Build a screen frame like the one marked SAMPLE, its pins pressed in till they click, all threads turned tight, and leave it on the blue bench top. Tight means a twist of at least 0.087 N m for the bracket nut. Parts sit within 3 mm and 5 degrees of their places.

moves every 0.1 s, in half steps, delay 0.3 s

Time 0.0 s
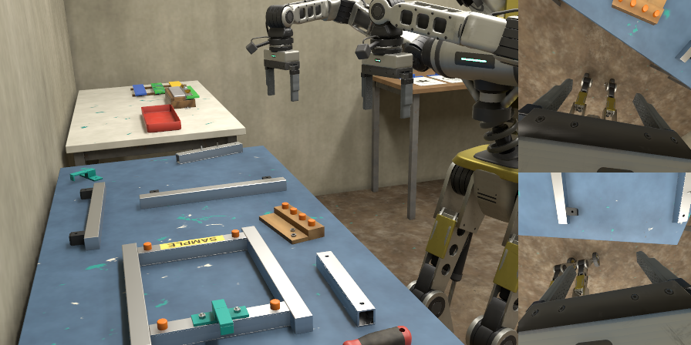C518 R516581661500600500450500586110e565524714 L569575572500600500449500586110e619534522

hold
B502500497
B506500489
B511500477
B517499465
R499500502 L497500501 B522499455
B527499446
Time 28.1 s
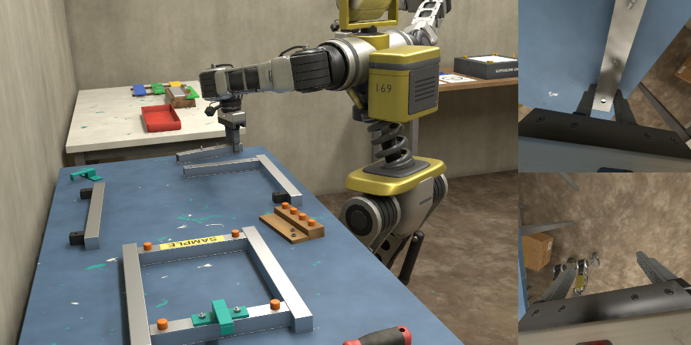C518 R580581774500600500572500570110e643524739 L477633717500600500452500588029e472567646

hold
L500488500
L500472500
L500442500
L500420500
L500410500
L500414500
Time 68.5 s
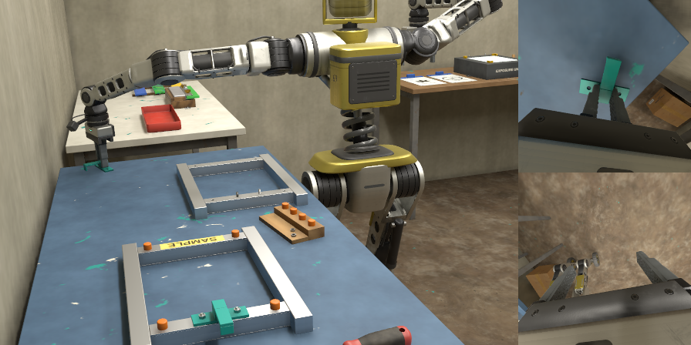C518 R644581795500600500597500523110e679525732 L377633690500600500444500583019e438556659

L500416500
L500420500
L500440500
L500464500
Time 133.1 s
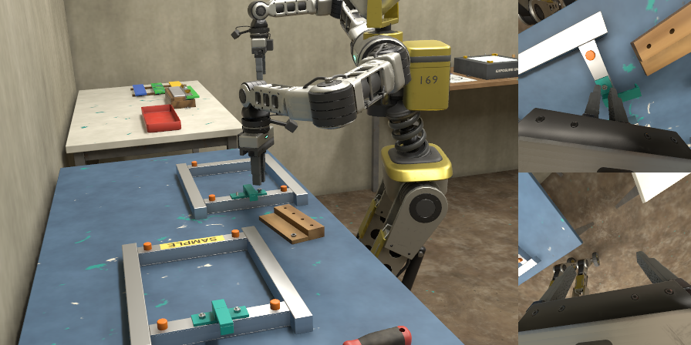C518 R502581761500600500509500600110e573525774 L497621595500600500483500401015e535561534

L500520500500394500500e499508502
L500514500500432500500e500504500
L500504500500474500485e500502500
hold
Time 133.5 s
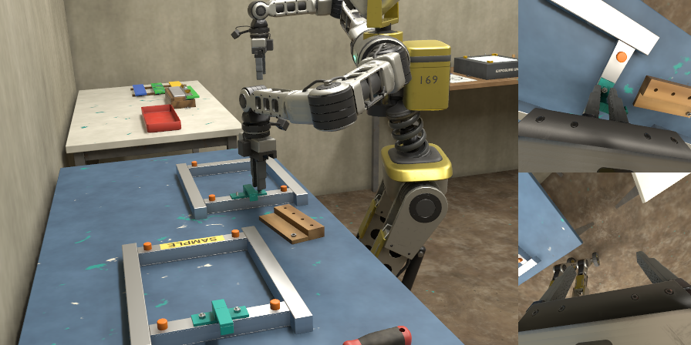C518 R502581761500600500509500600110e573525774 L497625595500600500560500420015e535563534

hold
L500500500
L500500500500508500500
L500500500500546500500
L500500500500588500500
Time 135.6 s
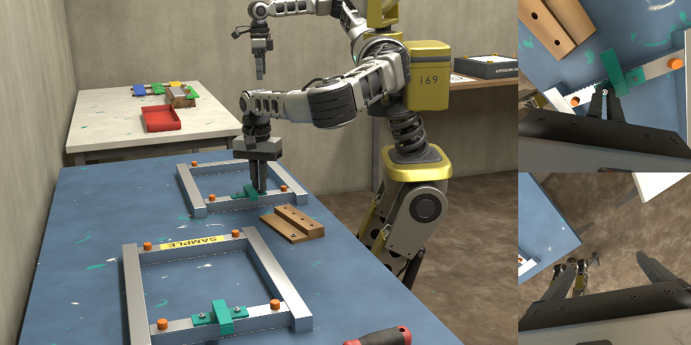C518 R502581761500600500509500600110e573525774 L497625595500600500418500557009e535561534

L500500500500614500500
L500500500500606500500
L500500500500568500500
L500500500500526500500
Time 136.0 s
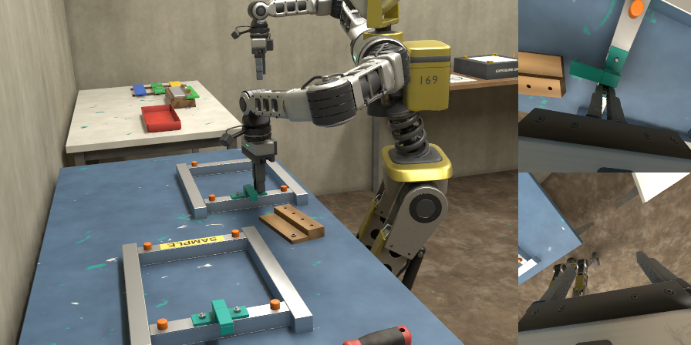C518 R502581761500600500509500600110e573525774 L497625595500600500488500599009e535560534

hold
hold
L500500500500500500510
L500500500500500500506
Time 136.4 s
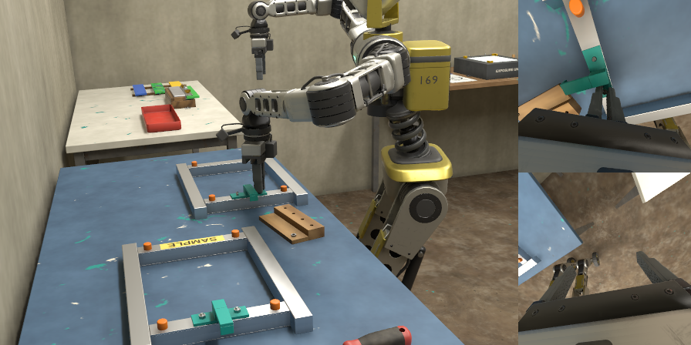C518 R502581761500600500509500600110e573525774 L497625595500600500528500596009e535560534

hold
hold
L500498500500492500500
L500490500500454500500
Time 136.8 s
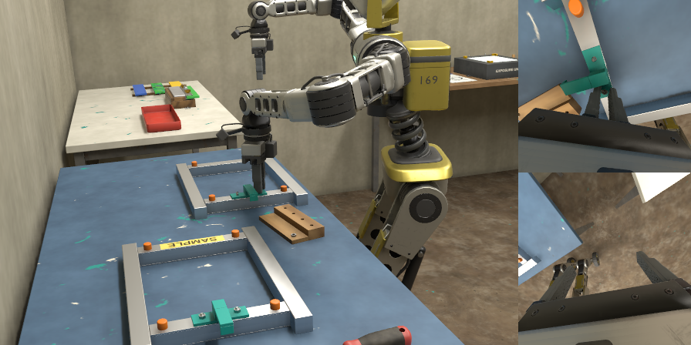C518 R502581761500600500509500600110e573525774 L497625595500600500528500596015e535560534

L500482500500412500500e500492500
L500478500500390500500e500492500
L500480500500386500500e500492500
L500488500500386500500
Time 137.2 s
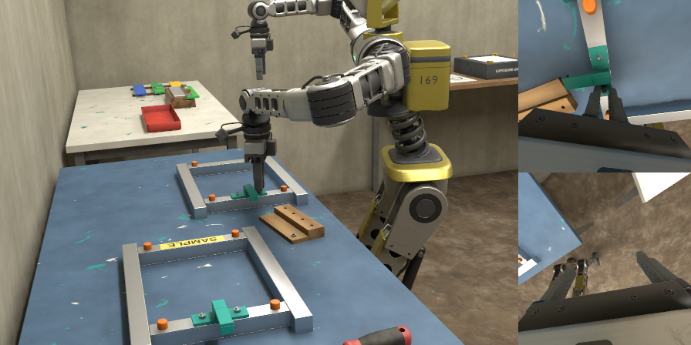C518 R502581761500600500509500600110e573525774 L497623595500600500496500600015e535560534

L500496500500386500500
L500500500500386500500
L500500500500386500500
L500500500500386500500
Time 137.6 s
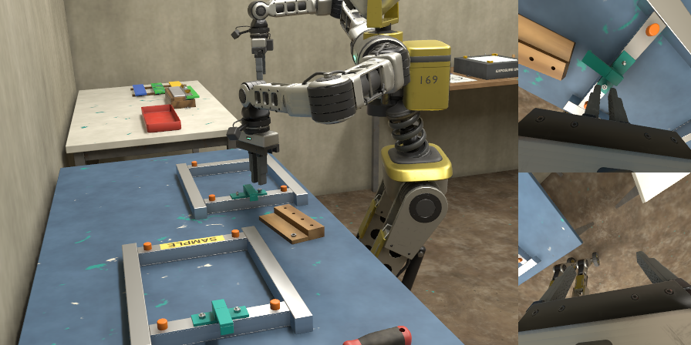C518 R502581761500600500509500600110e573525774 L497621595500600500430500572015e535559534

L500500500500386500500e500500500
L500500500500386500500
L500500500500386500500
L500500500500386500500
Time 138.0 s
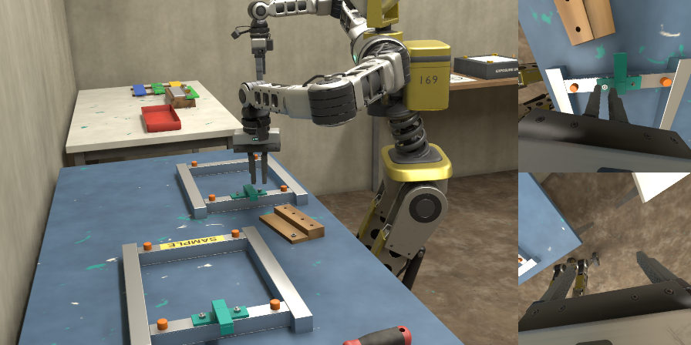C518 R502581761500600500509500600110e573525774 L497621595500600500400500496015e535560534

L500500500500386500500e500498500
L500500500500386500500
L500502500500386500500
L500510500500386500500
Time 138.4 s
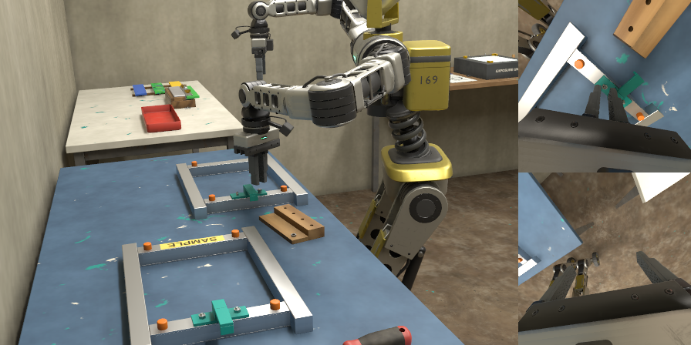C518 R502581761500600500509500600110e573525774 L497621595500600500436500423015e535560534

L500518500500386500500
L500522500500386500500e500504500
L500520500500394500500
L498512499500432500500
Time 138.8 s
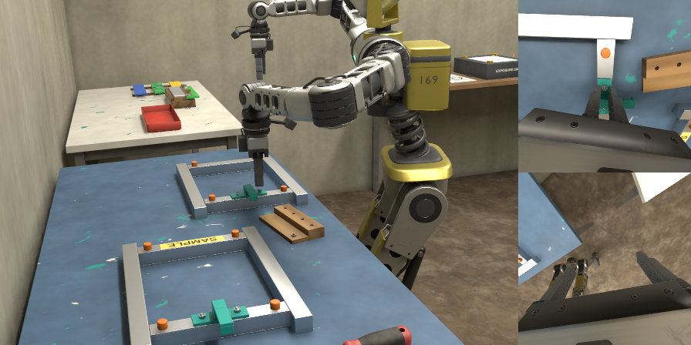C518 R502581761500600500509500600110e573525774 L497622595500600500525500403015e535562534

L500506500500474500485
hold
hold
hold
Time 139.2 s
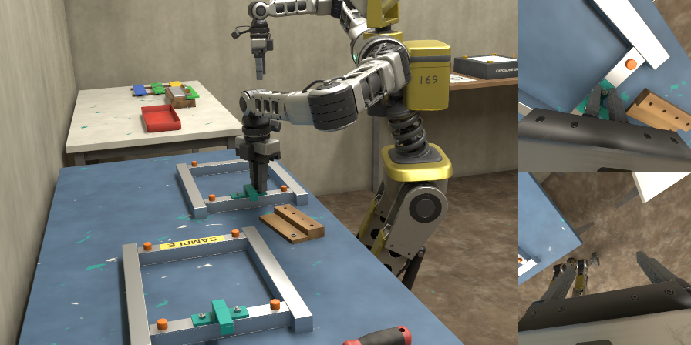C518 R502581761500600500509500600110e573525774 L497625595500600500569500428009e535562534

L500500500500508500500
L500500500500546500500
L500500500500588500500
L500500500500610500500
L500500500500614500500
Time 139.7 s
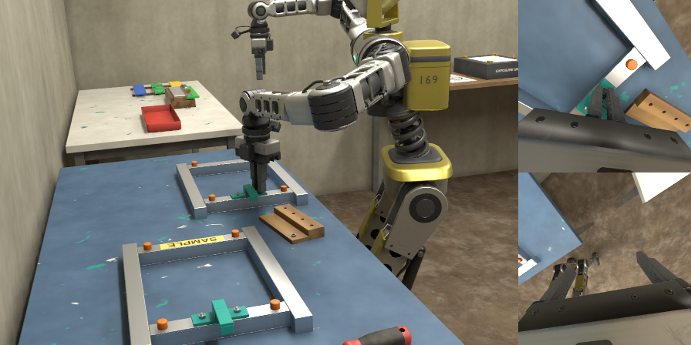C518 R502581761500600500509500600110e573525774 L497625595500600500565500424009e535562534

L500500500500614500500e497494501
L500500500500614500500
L500500500499614502500
L500500500499614502500
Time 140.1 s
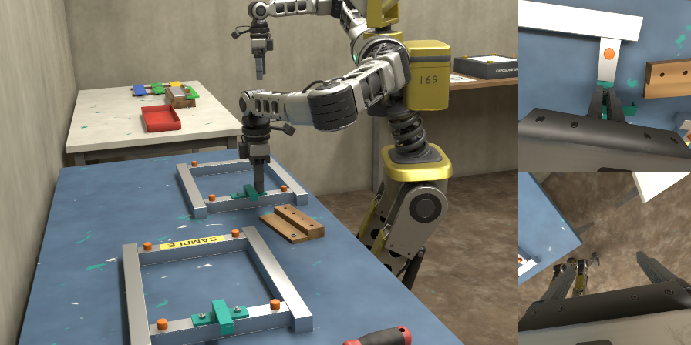C518 R502581761500600500509500600110e573525774 L497625595500600500502500400009e535562534

L500500500500614500500
L500500500500614500500e497490501
L500500500500614500500
L500500500500614500500
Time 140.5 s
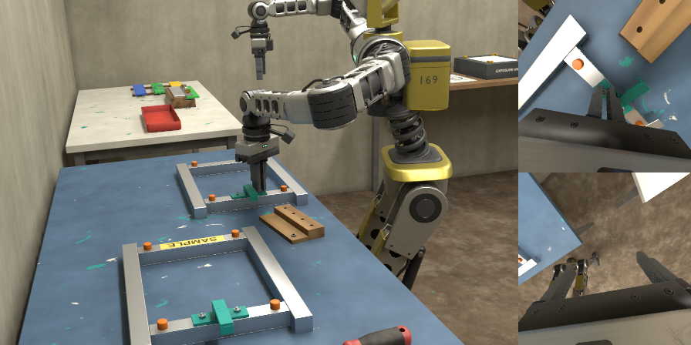C518 R502581761500600500509500600110e573525774 L497625595500600500420500440009e535562534

L500500500500614500500
L500500500500614500500
L500500500500614500500
L500500500500614500500
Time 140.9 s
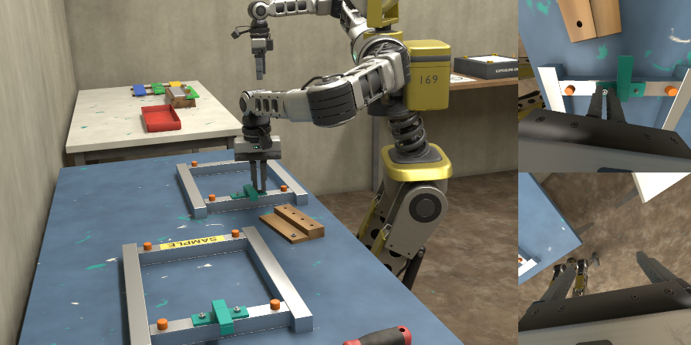C518 R502581761500600500509500600110e573525774 L497626595500600500402500519009e535560534

L498500499500614500500e498490499
L498500499500614500500
L500500500499614502500
L500500500499606502500
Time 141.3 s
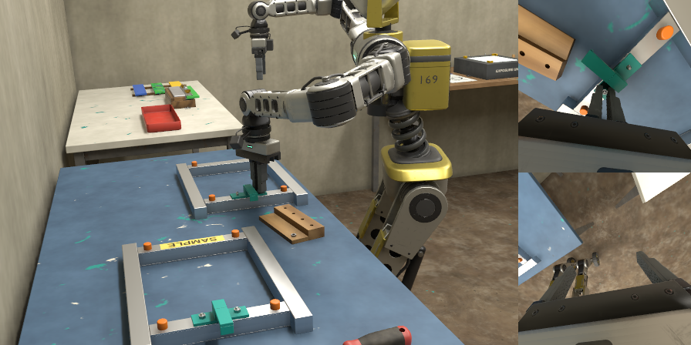C518 R502581761500600500509500600110e573525774 L497626595500600500448500586009e535560534

L500500500500568500500
hold
L500500500500504500500
hold
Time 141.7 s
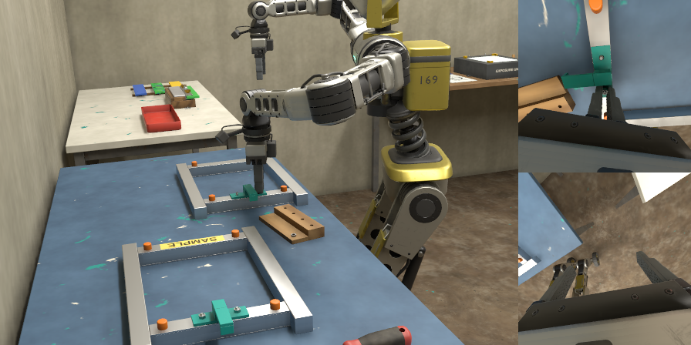C518 R502581761500600500509500600110e573525774 L497626595500600500523500597009e535559534

L500500500500500500510
L500500500500500500506
hold
hold
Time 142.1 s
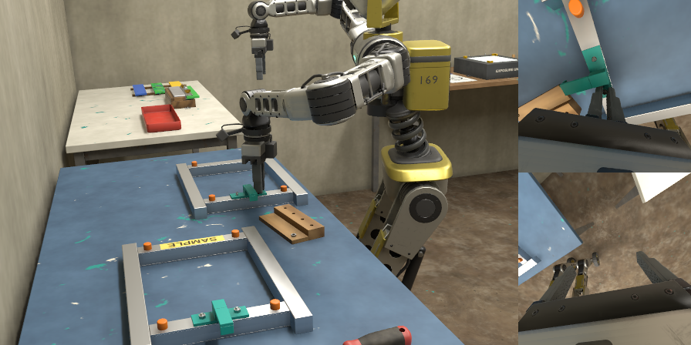C518 R502581761500600500509500600110e573525774 L497626595500600500528500596010e535559534

L500498500500492500500
L500490500500454500500
L500480500500412500500
L500476500500390500500e500492500
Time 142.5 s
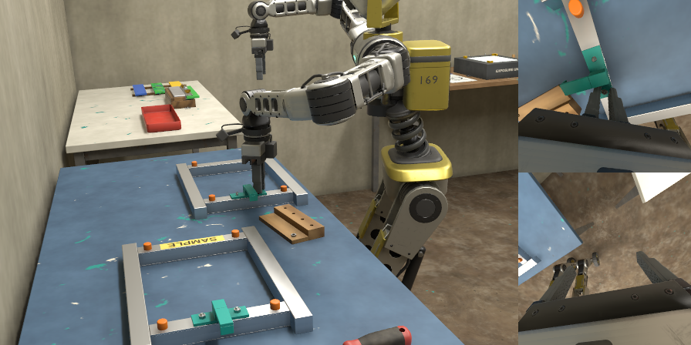C518 R502581761500600500509500600110e573525774 L497626595500600500528500596015e535559534

L500480500500386500500e501488498
L500488500500386500500
L502496501501386498500
L502500501500386500500
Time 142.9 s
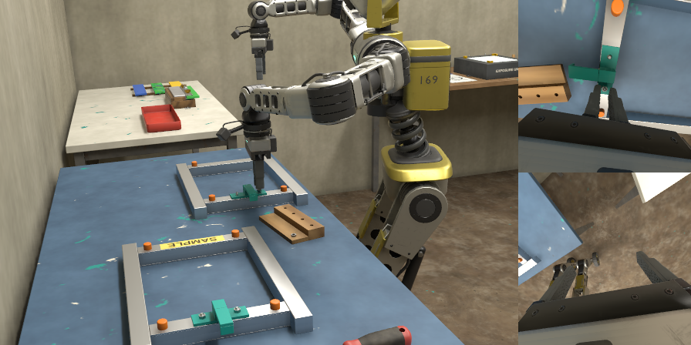C518 R502581761500600500509500600110e573525774 L497622595500600500465500594015e535558534

L500500500500386500500
L500500500500386500500
L500500500500386500500
L498500499500386500500e501494498
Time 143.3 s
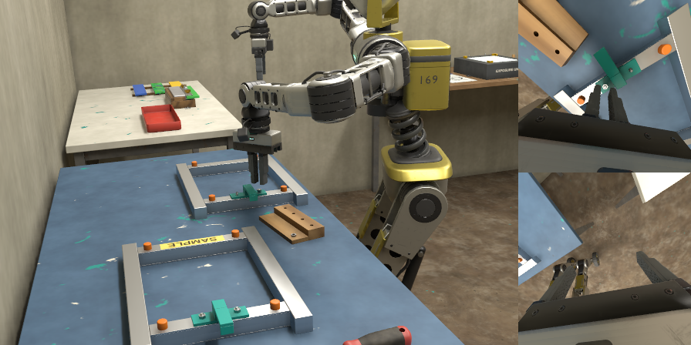C518 R502581761500600500509500600110e573525774 L497621595500600500411500546015e535558534

L500500500500386500500
L500500500499386502500
L500500500500386500500
L500500500500386500500
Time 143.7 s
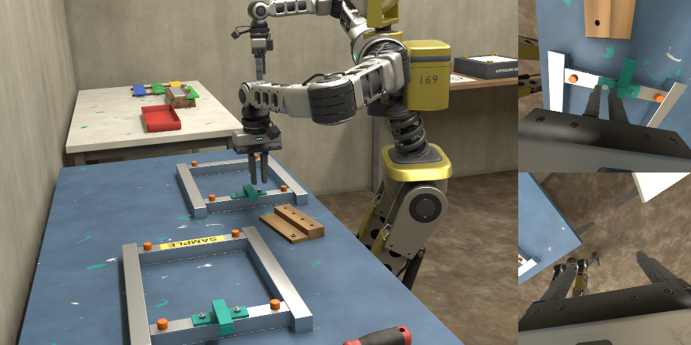C518 R502581761500600500509500600110e573525774 L497621595500600500410500456015e535559534

L500502500500386500500
L500510500500386500500
L500518500500386500500e501500498
L500522500500386500500
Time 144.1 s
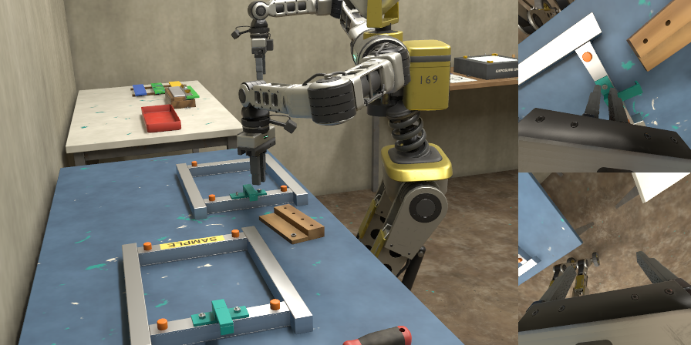C518 R502581761500600500509500600110e573525774 L497621595500600500473500404015e535560534

L500520500500394500500
L500514500500432500500
L500506500500474500485
hold
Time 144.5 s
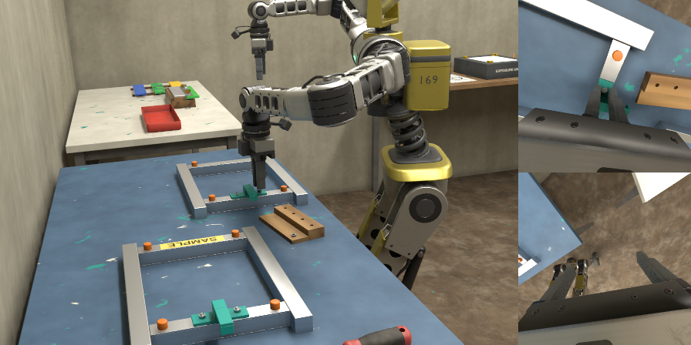C518 R502581761500600500509500600110e573525774 L497624595500600500553500415015e535561534

hold
hold
L500500500500508500500
L500500500500546500500
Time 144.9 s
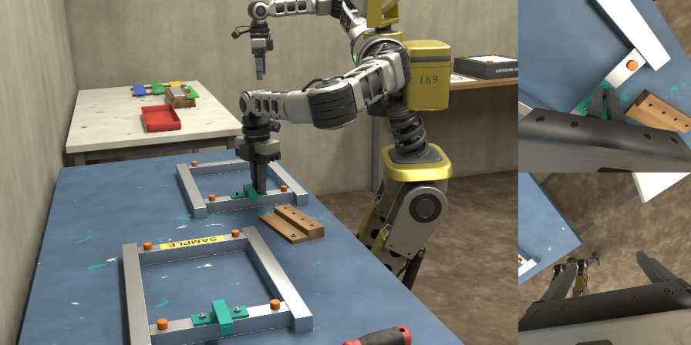C518 R502581761500600500509500600110e573525774 L497626595500600500569500428009e535561534

L500500500500588500500
L500500500500610500500
L500500500500614500500
L500500500500614500500e497492501
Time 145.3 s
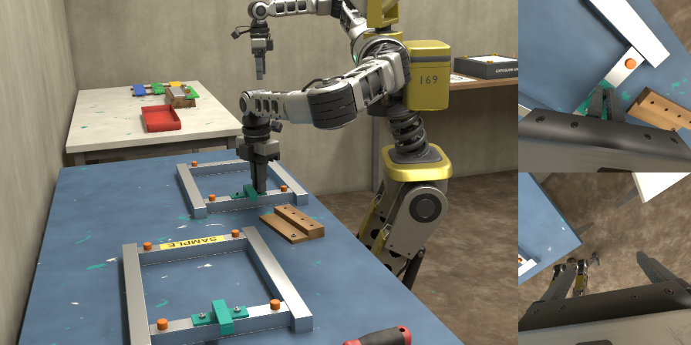C518 R502581761500600500509500600110e573525774 L497626595500600500551500414009e535562534

L500500500500614500500
L500500500500614500500
L500500500500614500500
L499500502500614500500
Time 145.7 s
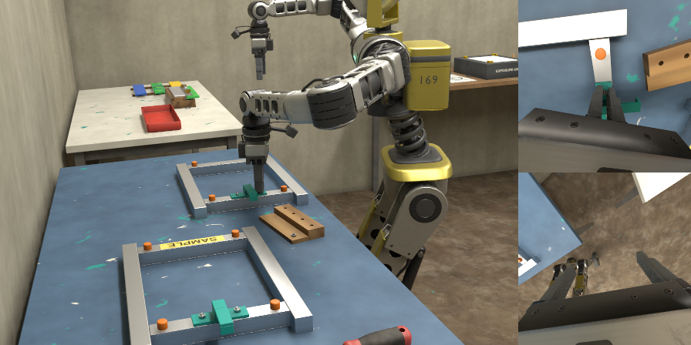C518 R502581761500600500509500600110e573525774 L497626595500600500481500402009e535561534

L499500502500614500500
L500500500500614500500e501492498
L500500500500614500500
L500500500500614500500
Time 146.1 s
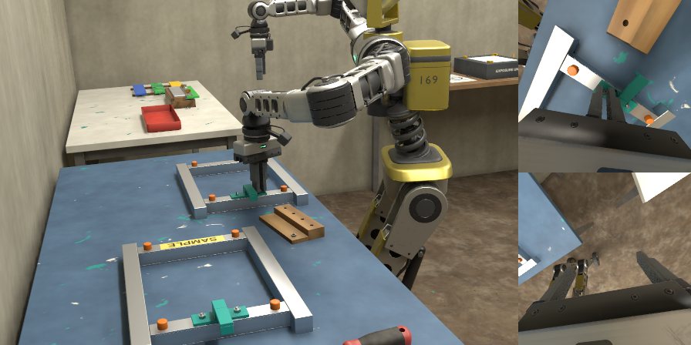C518 R502581761500600500509500600110e573525774 L497626595500600500409500458009e535561534

L500500500500614500500
L502500501500614500500
L502500501500614500500e497494503
L500500500500614500500
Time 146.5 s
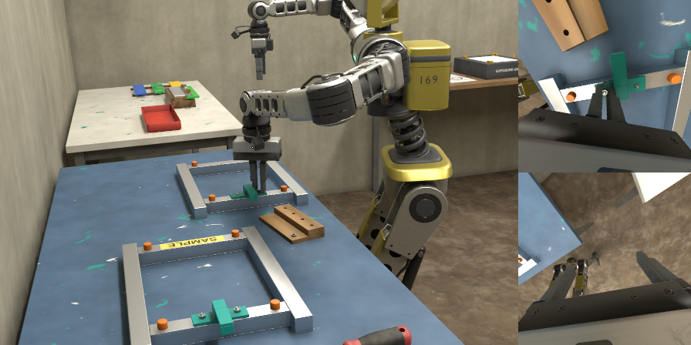C518 R502581761500600500509500600110e573525774 L497626595500600500404500529009e535560534

L500500500500614500500
L500500500498614499500
L500500500498606499500
L500500500500568500500
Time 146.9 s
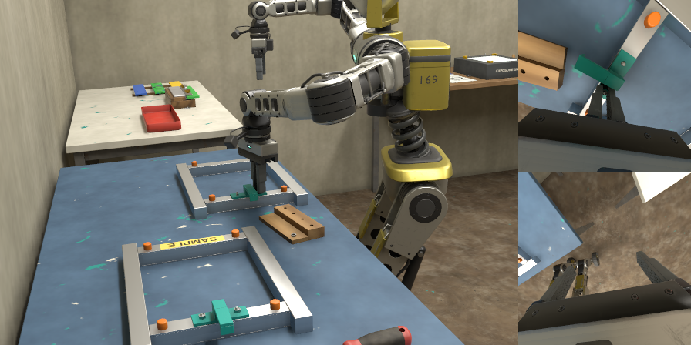C518 R502581761500600500509500600110e573525774 L497626595500600500458500591009e535559534

L500500500500526500500
hold
hold
L500500500500500500510
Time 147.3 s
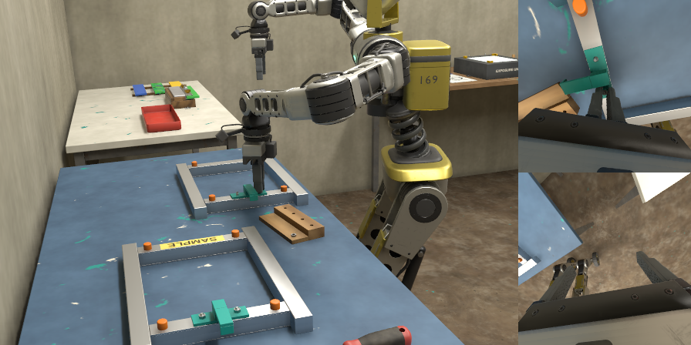C518 R502581761500600500509500600110e573525774 L497626595500600500526500597009e534559534

L500500500500500500506
hold
hold
L500498500500492500500
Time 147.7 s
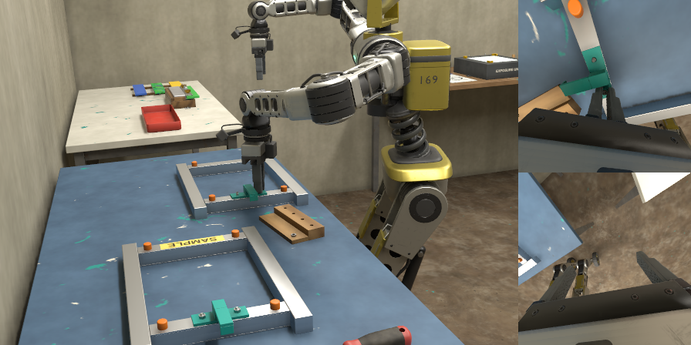C518 R502581761500600500509500600110e573525774 L497626595500600500528500596014e534559534

L500490500500454500500e501490498
L500480500500412500500
L500476500500390500500
L500478500500386500500
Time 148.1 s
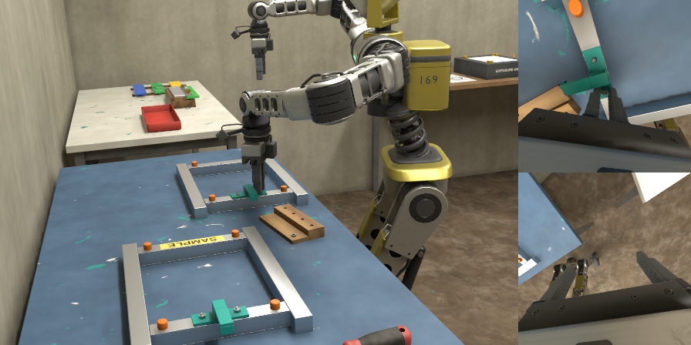C518 R502581761500600500509500600110e573525774 L497625595500600500522500597015e534558534

L501486498500386500500
L500496500500386500500
L500500500500386500500e501498498
L500500500500386500500
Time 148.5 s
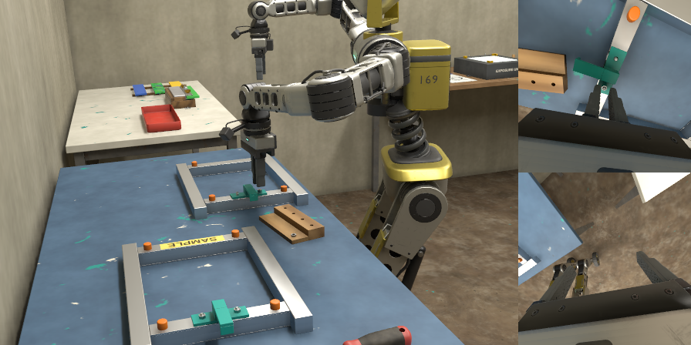C518 R502581761500600500509500600110e573525774 L497621595500600500456500590015e535558534

L500500500500386500500
L500500500500386500500
L500500500500386500500e501496498
L500500500500386500500
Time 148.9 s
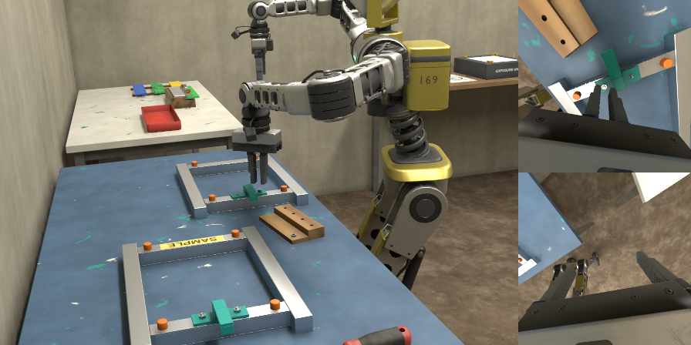C518 R502581761500600500509500600110e573525774 L497621595500600500401500517015e535558534

L500500500500386500500
L500500500500386500500
L500500500500386500500
L500502500500386500500
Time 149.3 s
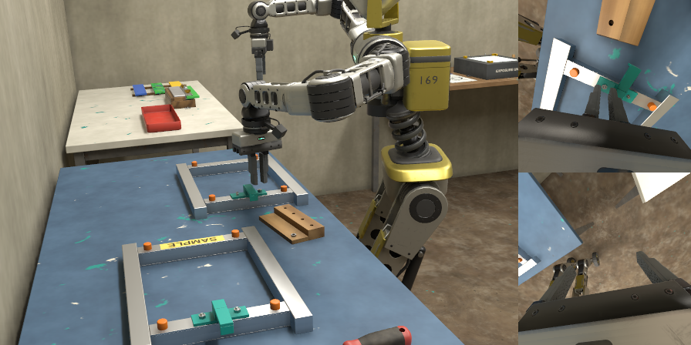C518 R502581761500600500509500600110e573525774 L497621595500600500415500447015e535558534

L500510500500386500500e500500500
L500518500500386500500
L500522500500386500500
L500524500500392500500
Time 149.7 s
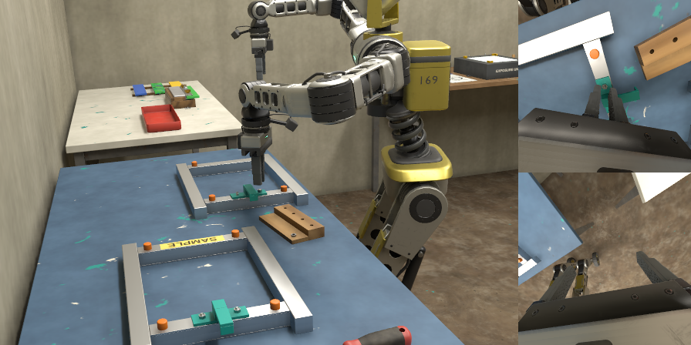C518 R502581761500600500509500600110e573525774 L497621595500600500493500400015e535559534

L500514500500432500500
L500504500500474500485
hold
L500500500
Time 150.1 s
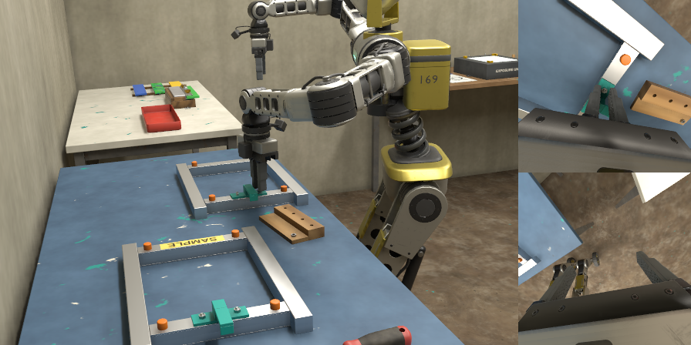C518 R502581761500600500509500600110e573525774 L497626595500600500566500425015e535561534

hold
L500500500500508500500
L500500500500548500500
L500500500500590500500
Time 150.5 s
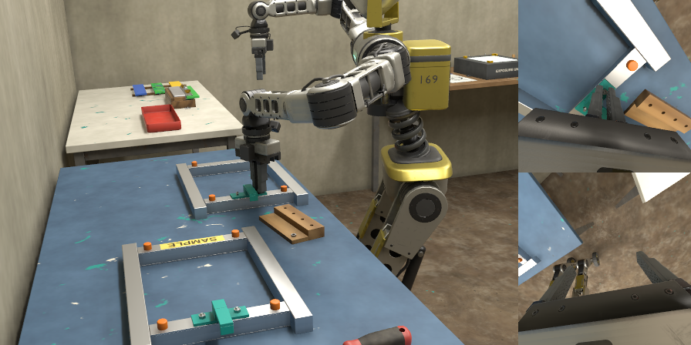C518 R502581761500600500509500600110e573525774 L497626595500600500569500428009e535561534

L500500500500610500500e497494501
L500500500500612500500
L500500500500614500500
L500500500500614500500
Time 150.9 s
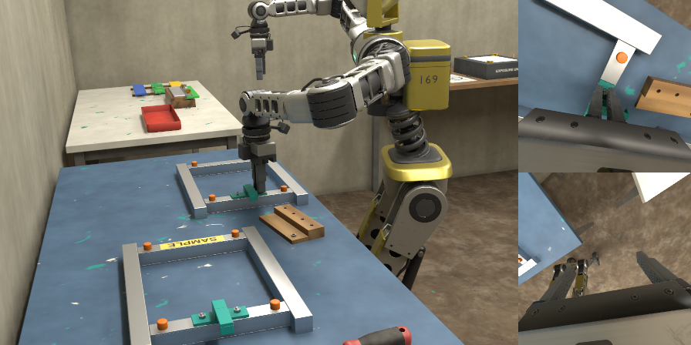C518 R502581761500600500509500600110e573525774 L497626595500600500522500403009e535561534

L500500500500614500500e497492501
L500500500500614500500
L500500500500614500500
L500500500500614500500
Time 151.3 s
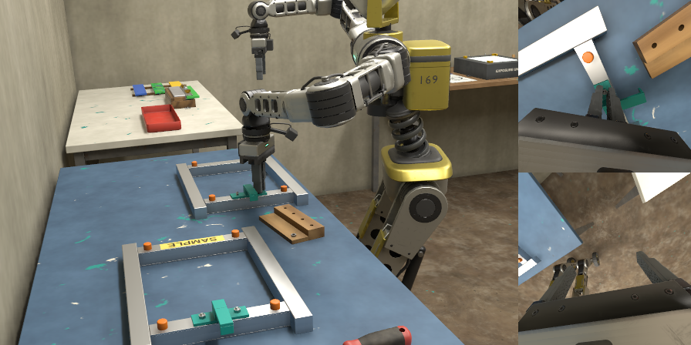C518 R502581761500600500509500600110e573525774 L497626595500600500443500418009e534560534

L500500500500614500500
L500500500500614500500
L500500500500614500500e501494498
L500500500500614500500
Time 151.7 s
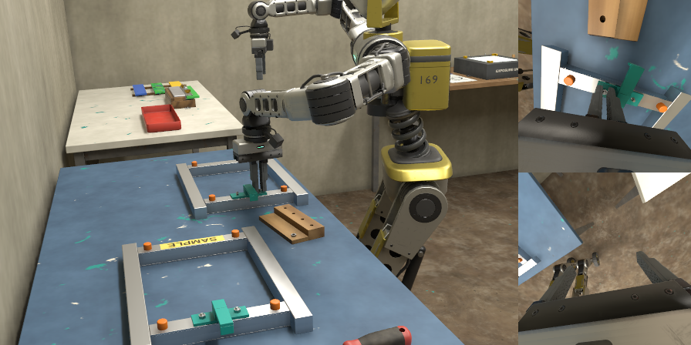C518 R502581761500600500509500600110e573525774 L497626595500600500403500477009e534559535

L500500500500614500500
L500500500500614500500
L500500500500614500500e497490501
L500500500500614500500
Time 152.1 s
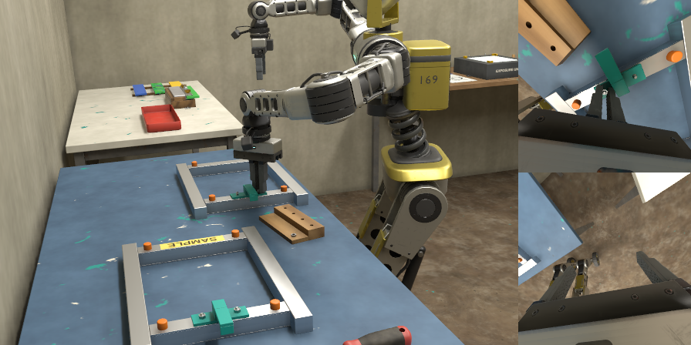C518 R502581761500600500509500600110e573525774 L497626595500600500424500565009e534559534

L500500500500614500500
L500500500500606500500
L500500500500568500500
L500500500500526500500
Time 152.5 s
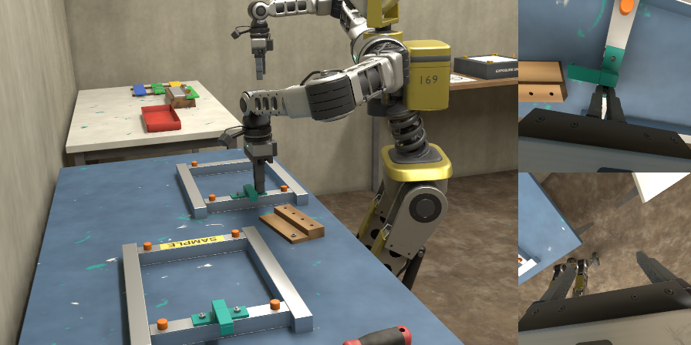C518 R502581761500600500509500600110e573525774 L497626595500600500488500599009e534558535

hold
hold
L500500500500500500510
L500500500500500500506
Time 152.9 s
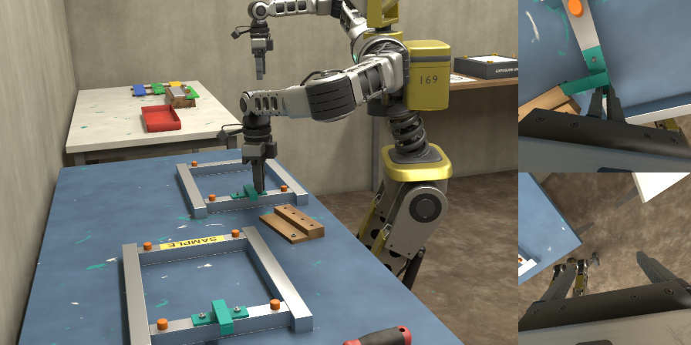C518 R502581761500600500509500600110e573525774 L497626595500600500528500596009e534558534

L500498500500492500500
L500490500500454500500
L500480500500412500500
L500476500500390500500e500490500
